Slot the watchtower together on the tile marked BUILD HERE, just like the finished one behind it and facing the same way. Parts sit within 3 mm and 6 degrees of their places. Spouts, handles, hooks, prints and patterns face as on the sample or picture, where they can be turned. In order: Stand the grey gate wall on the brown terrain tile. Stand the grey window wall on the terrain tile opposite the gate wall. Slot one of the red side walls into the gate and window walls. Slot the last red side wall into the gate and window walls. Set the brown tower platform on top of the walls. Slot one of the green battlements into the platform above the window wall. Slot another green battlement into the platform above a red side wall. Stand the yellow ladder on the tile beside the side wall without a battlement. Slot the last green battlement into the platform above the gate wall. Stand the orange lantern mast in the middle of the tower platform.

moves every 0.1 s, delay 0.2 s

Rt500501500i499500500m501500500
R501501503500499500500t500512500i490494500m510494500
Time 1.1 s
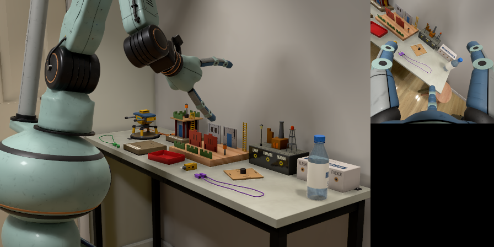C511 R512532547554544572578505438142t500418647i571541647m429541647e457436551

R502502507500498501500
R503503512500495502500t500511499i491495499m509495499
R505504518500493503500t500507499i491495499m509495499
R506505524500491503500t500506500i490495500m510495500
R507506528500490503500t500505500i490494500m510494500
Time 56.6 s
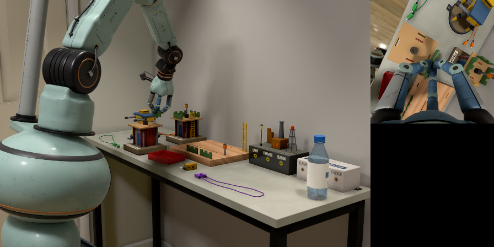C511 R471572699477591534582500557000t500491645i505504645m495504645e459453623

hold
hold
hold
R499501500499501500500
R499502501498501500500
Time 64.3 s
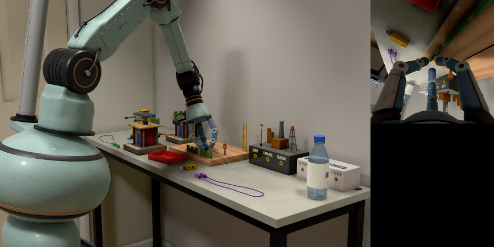C511 R517595643524590464582501557017t500484646i514508646m486508646e473466626

R500505500t500505500i496498500m504498500
R500502500t500505500i496498500m504498500
Rt500499500i496498500m504498500
Rt500506497i493495496m507496496
Rt500518489i479487484m521487484
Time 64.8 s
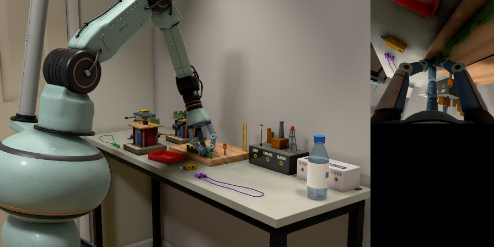C511 R516597643524590464582501557006t500489647i509506647m490506647e474468628

Rt500530479i470481470m530481471
Rt500531476i468480467m531480468
R500500500i469480469m531481468
R500499500t500529478i469480467
R500493500t500529479i469480468
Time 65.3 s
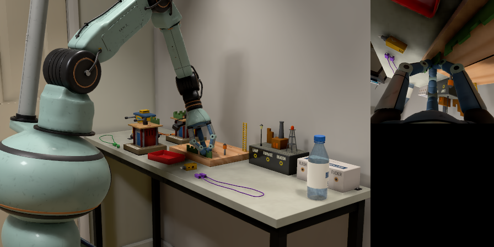C511 R516597643524590464582501557000t500492645i505505644m495505644e474468628

R500485501
R496473504500497500500
R491464508500494500500
R483468514500489500500
R476479521500484500500
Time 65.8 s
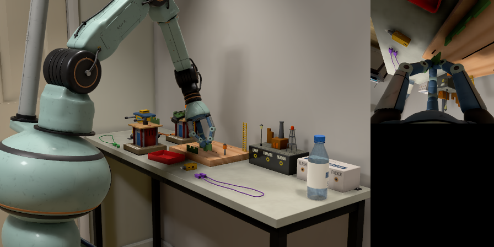C511 R515587644525590465579501561000t500492645i505505644m495505644e469460624

R473486524500481500500
R473490524500481500500
R473492524500482501500
R473492524500482501500
R473491524500481500500
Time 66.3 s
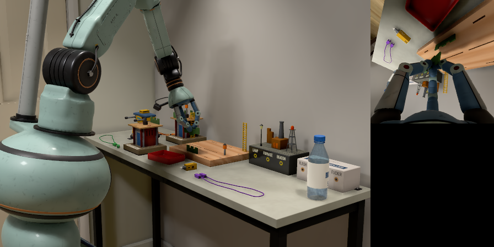C511 R501578657535590476555501584000t500492645i505505644m495505644e458453624

R473491524500481500500
R473491523500481500500
R474492523500482500500
R473492523500482500500
R473491524500481500500
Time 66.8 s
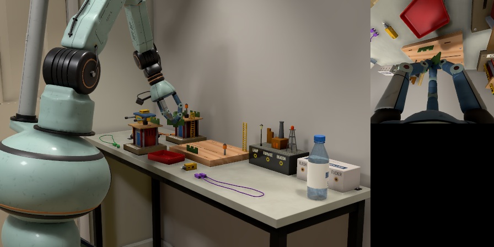C511 R487574671542590489522501597000t500492645i505505644m495505644e450450624

R474491523500481501500
R474491523500482501500
R474492523500482500500
R473492524500481500500
R474491524501481500500
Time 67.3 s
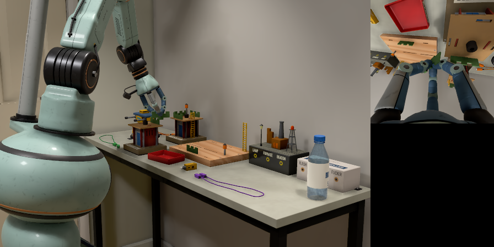C511 R473569684542590504487502599000t500492645i505505644m495505644e443448624

R475491523501482500500
R474491524500481500500
R475495523500482501500
R478508520500484501500
R483521515500488500500
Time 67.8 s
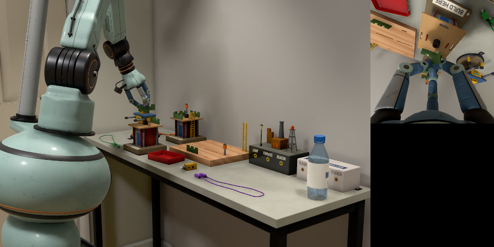C511 R459565698538591518453502588000t500492645i505505644m495505644e438447625

R490523509500493500500
R496518503501497500500
R500510500
hold
hold
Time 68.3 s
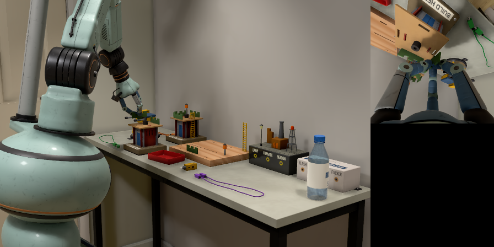C511 R454574702536590523443501582000t500492645i505505644m495505644e437452631

hold
R501501499499500501500
R501503499
R501504500
R500504500
R500505500
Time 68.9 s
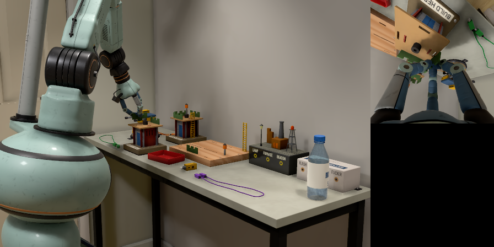C511 R454575702535591523443501582000t500492645i505505644m495505644e437452632

R500505500
R500504500
R500504500
R500504499
R501504499
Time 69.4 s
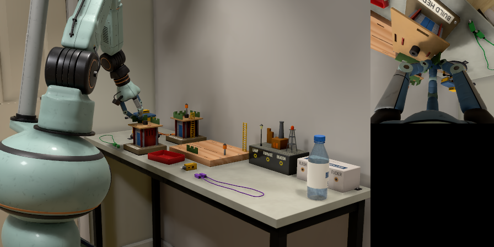C511 R454577702535591523443501582000t500492645i505505644m495505644e437453633

hold
R501503499
hold
hold
R501504500
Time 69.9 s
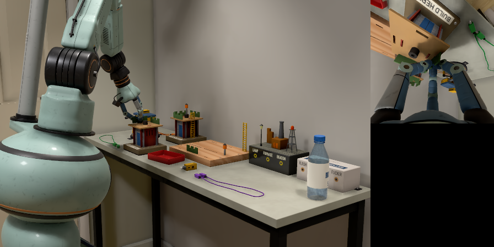C511 R454578702535591523443501582000t500492645i505505644m495505644e437454634

R501506500499500500500
R501506500
R501504499499500499500
hold
hold
R500502500t500522485i475483477m525484478
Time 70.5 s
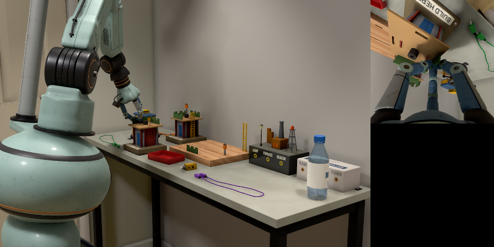C511 R454579702535591522443502582000t500492645i505505644m495505644e437454634

R500501501t500508496i490494494m509494494
Rt500499500i501500500m499500500
R500501500t500497500i502502500m498502500
Rt500496500i503502500m497502500
hold
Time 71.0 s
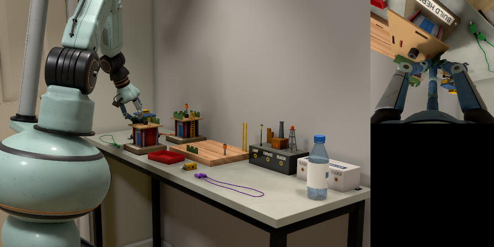C511 R454579702536591522443502582004t500490646i506507645m493506645e437454634

Ri502501500
R500499500
R500494500t500498500i503501501m497500501
R500487500t500497500i504500501m496501501
R501474500t500497501i505500502m495501502
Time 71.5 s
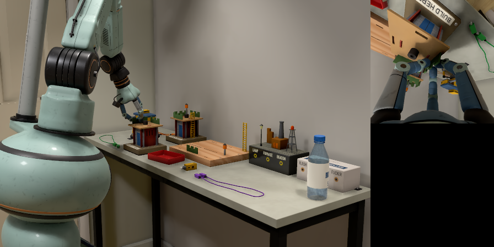C511 R454578702535591522443503582009t500487645i509508645m491508644e437454634

R504463499500502500500
R514461495500507500500
R524464491500511499500t500499500
R533478488499514499500
R537492486499517498500m499500500
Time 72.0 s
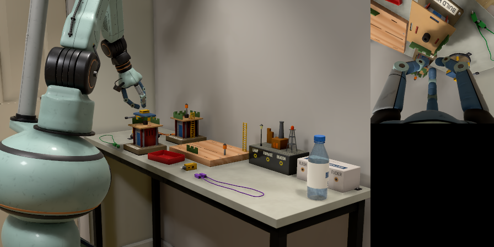C511 R460561700538591519451502587017t500484646i514508647m486509646e438446624

R538501486499518498500i501500500
R539503486500518498500
R540504485500518498500
R540504485499518498500
R539504486499518498500
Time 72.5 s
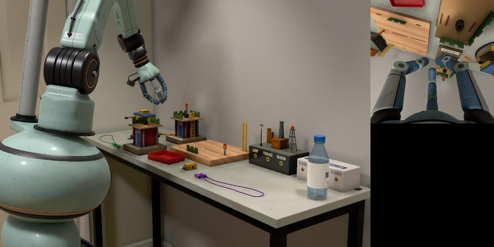C511 R481559691544590505481504598018t500483646i514508647m485509646e444447623

R538504486500518498500
R538504485500517498500
R539503485500517498500
R539504486499518498500
R539504486499518498500
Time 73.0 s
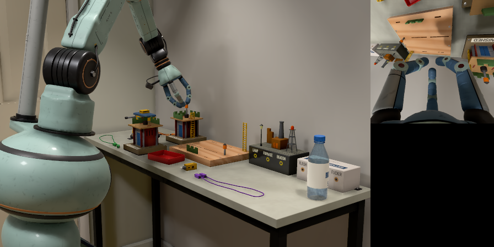C511 R502561683545588489515505599018t500483646i515508647m485509646e453452625

R538504486500517498500
R539503486500517497500
R539504485500517497500
R539504485500517498500
R539504485499518498500
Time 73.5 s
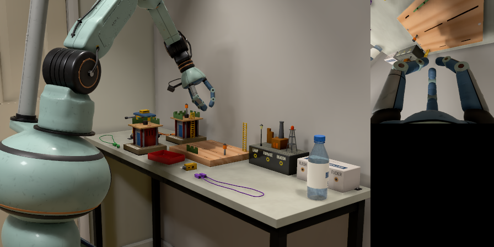C511 R523563674542587473547504588018t500483646i515508647m485509646e463460628

R539504486499518498500
R540504486500517498500
R539504485500517498500
R536505486500516498500
R531507489500513498500
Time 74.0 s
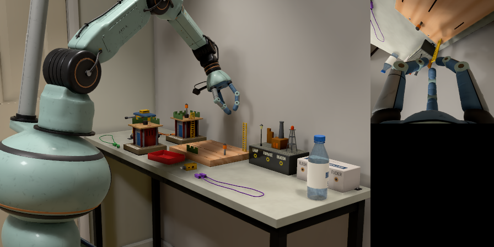C511 R544565665533585460573503568018t500483646i515508647m485509646e475472630

R519510493500508499500
R507511497500504499500
R501507499
hold
hold
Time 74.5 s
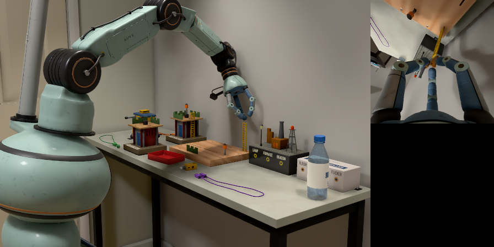C511 R553570662529585455583502556018t500483646i515508647m485509646e481482632

R501503501
R502507501
R502511501
R501514500t500504500i495498500m504498500
R499514500
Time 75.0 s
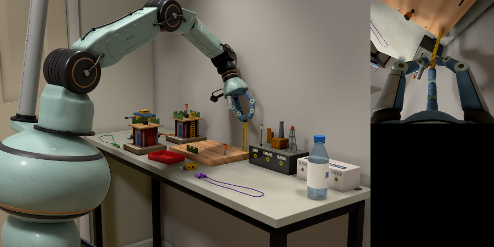C511 R553573662529585455582502557018t500483646i515508647m485509646e482484632

R499511499t500504500i495498500m504498500
R499506500t500504500i495497499m504498500
Rt500504500i495497499m504498500
Rt500504500i496497500m504497500
Rt500499500i501500500m504497500
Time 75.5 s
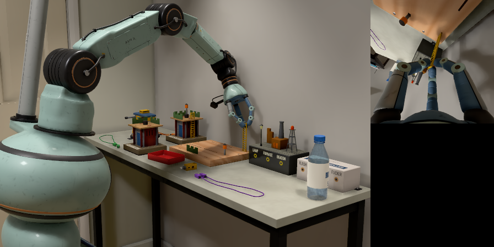C511 R553577662529585455582502557006t500488647i508505647m490506647e482486633

Rm505497500
Rt500507497i492495496m507495496
Rt500520489i477486483m521487483
Rt500530480i465480468m531481468
R500499499t500532477i464479463m534479463
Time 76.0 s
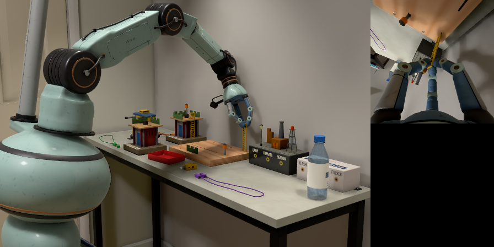C511 R553577662529585455582502557000t500489646i506504646m494504646e482486633

R500494500
R500487500t500530478
R499476500499499500500
R497466501499498500500
R488461503499494500500
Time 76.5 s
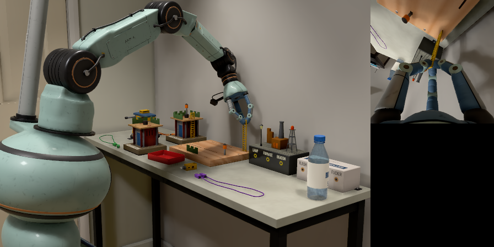C511 R553571662529584455582502557000t500491646i505504645m495504646e481482632

R478462505498490501500
R470474507497487502500
R466486509496484502500
R465494509496483501500
R464496508497482501500
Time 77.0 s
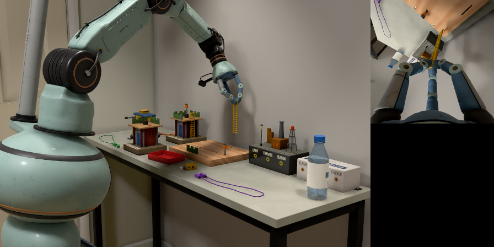C511 R541556665536583458569506573000t500491646i505504645m495504646e471467628

R465496508498482502500
R465496508499483502500
R465496508499483501500
R465496508499483501500
R465496508500483501500
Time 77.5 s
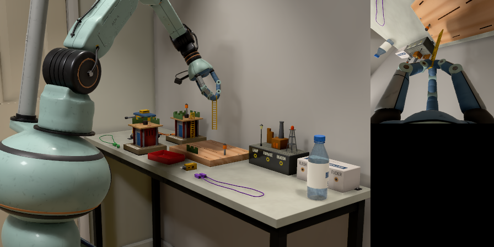C511 R522553670547583470541510591000t500491646i505504645m495504646e459454624

R466496507501483502500
R466496507500482502500
R466496508500482501500
R466497508501482501500
R467496507502482501500
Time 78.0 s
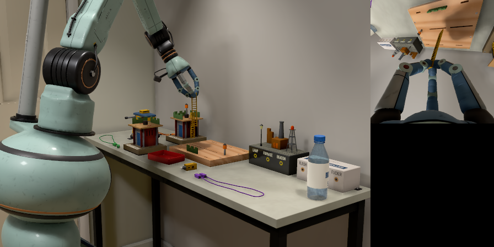C511 R504551675553584487508510599000t500491646i505504645m495504646e450446618

R467496507502483502500
R466496507502483502500
R467496507502483501500
R466496507502482501500
R466496507502482502500
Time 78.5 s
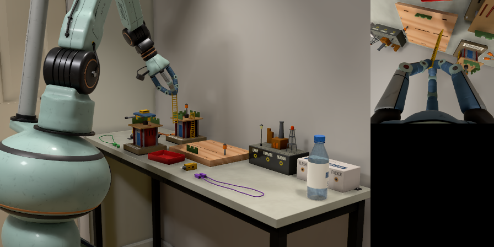C511 R485549680553585508475507597000t500491646i505504645m495504646e443439610

R466496508502482502500
R469498507503484501500
R473500506502486501500
R483506503501491501500
R493511501
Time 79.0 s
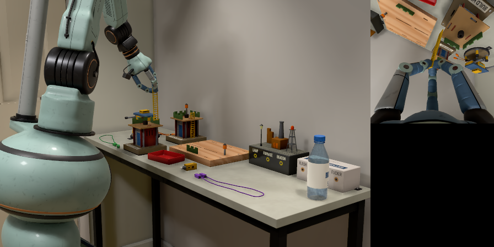C511 R468548684546585527446502584000t500491646i505504645m495504646e439436604

R498508501500499501500
hold
hold
hold
hold
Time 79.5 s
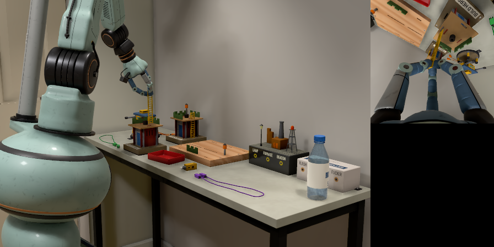C511 R466551684544585528443502582000t500491646i505504645m495504646e439436606

R501502500500499501500
R501503500
R501504500
R500505500
R500505499
R500504499
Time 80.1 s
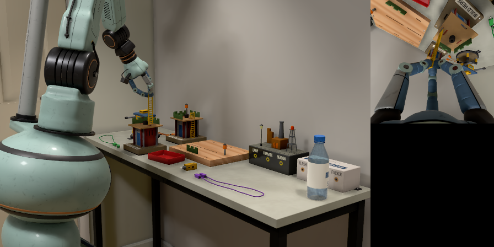C511 R466553685543586529443501582000t500491646i505504645m495504646e439437606

R500505500
R500505500
R500503500
R500501500
hold
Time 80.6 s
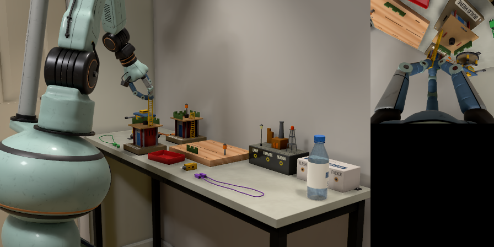C511 R466555684543586529443501582000t500491646i505504645m495504646e439437608

hold
R500507500
R500514500
R500521500
R500526500
R500529500
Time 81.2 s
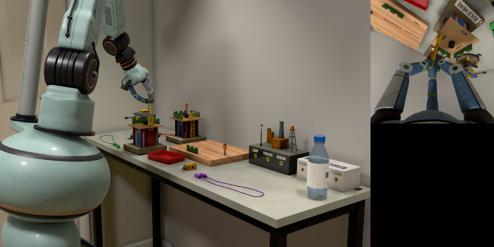C511 R466560684543586529443501582000t500491646i505504645m495504646e440439612

R500530500
R500529500
R500525500
R500518500
R500511500
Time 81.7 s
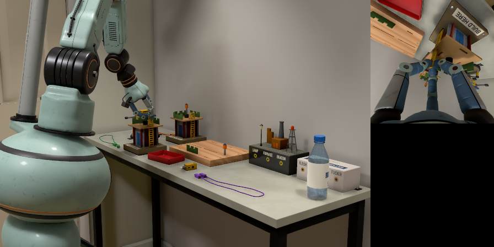C511 R466575685543586529443501582000t500491646i505504645m495504646e442447624

R500505500
Rm534480464
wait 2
R500501500t500516491i480488485m520488485
Rt500499500i499500500m501500500
R500501500t500498500i502501500m498501500
Rt500496500i503502500m497502500
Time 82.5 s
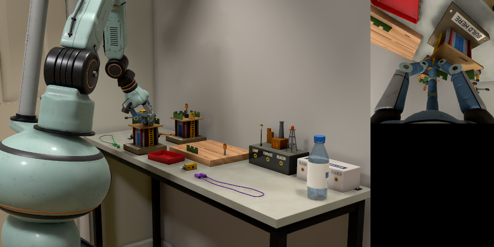C511 R466578684543585529443501582000t500491646i505504646m495504646e442448625

Rt500494500i507503500m493503500
Rt500493500i507503500
Rt500496500m494503500
Rt500499500
Rm498501500
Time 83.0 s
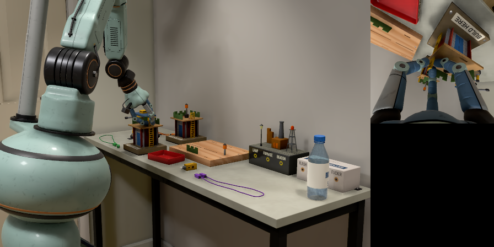C511 R466578684543586529443501582015t500482646i512508646m488507646e442448626

Ri501500500
hold
R500499500
R500493500
R500485500
R502473498500502502500
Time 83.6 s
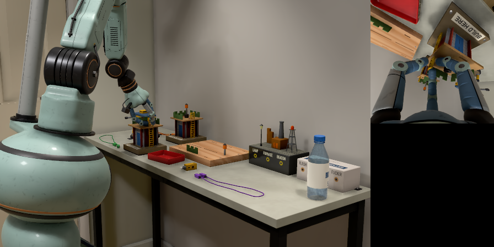C511 R466577685543586529442501582018t500482646i514509646m486509646e442447625

R506466497501506504500
R511476495501510507500
R514494493501513509500
R516504492502515510500
R516508491502516510500
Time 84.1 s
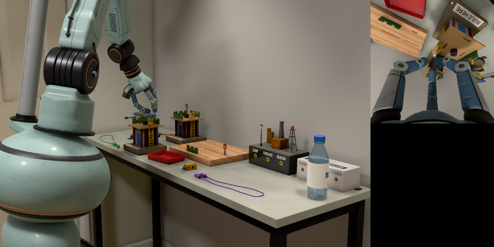C511 R470566682538589525455495589018t500482646i514509646m486509646e443441614

R516508491502516510500
R515508491502516511500
R516508491502516511500
R516508491501515510500
R516508491501515510500
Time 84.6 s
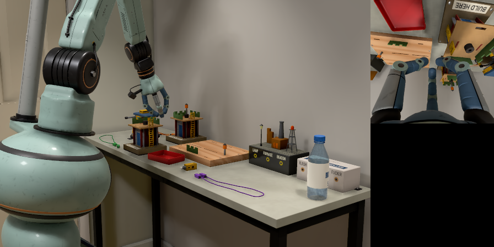C511 R478570677526595519485485598018t500482646i514509646m486509646e448443614

R516508491502516510500
R516509490502516510500
R516509491502515510500
R516508491502516511500
R516508490502516511500
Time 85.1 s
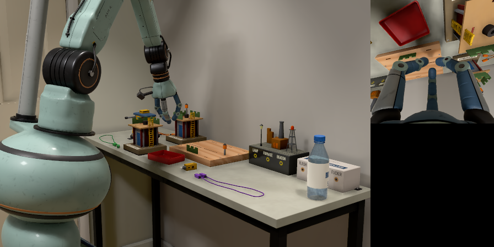C511 R486575672513598516517482597018t500482646i514509646m486509646e455445614

R516508490502515510500
R515509490502515510500
R515509490502516510500
R516509490502516511500
R516508490502515511500
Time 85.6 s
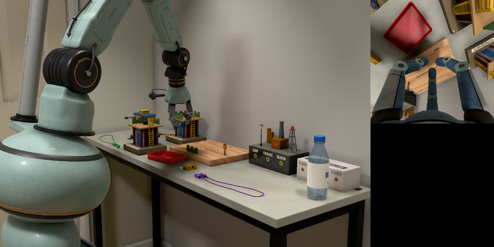C511 R494580666498598518549485586018t500482646i514509646m486509646e463449613

R516508490502515510500
R515509489501516510500
R515509490502516510500
R515510490502514510500
R513510491501512509500
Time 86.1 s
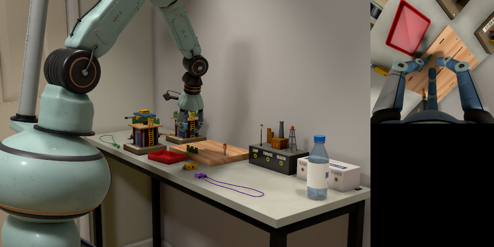C511 R502584661485596524574494567018t500482646i514509646m486509646e473454612

R508512495501508505500
R503514498501504502500
R501509499
hold
hold
